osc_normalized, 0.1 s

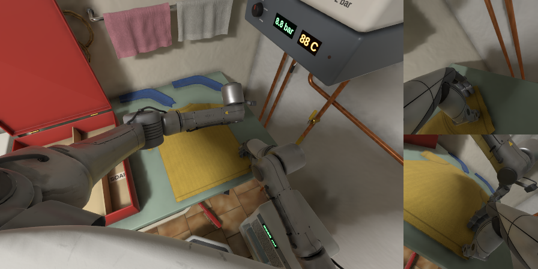R 508 -72 17, 2 2 -100, 79 61 3, 40, tips 14 23 134, 25 79 135, 6 79 135, -11 79 131. L 765 37 17, 2 1 -100, -99 -14 -2, 40, tips 14 -23 134, 24 -79 136, 7 -79 135, -11 -79 131. Base. Head 14 54. Camera 126 18 688, 56 14 -82, 25 -97 0

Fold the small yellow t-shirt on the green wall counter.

[-0.001, 0.000, -0.002, 0.000, 0.000, 0.000, 0.23, -0.001, 0.008, 0.000, 0.000, 0.000, 0.000, 0.000, 0.000, 0.000, 0.000, -0.010, 0.000, 0.000, 0.000, 0.000, 0.000, 0.000, 0.000, 0.23, 0.000, 0.000, 0.000, 0.000, 0.000, 0.000, 0.000, 0.000, 0.000, 0.000, 0.000, 0.000, 0.000, 0.000, 0.000, 0.000, 0.000]
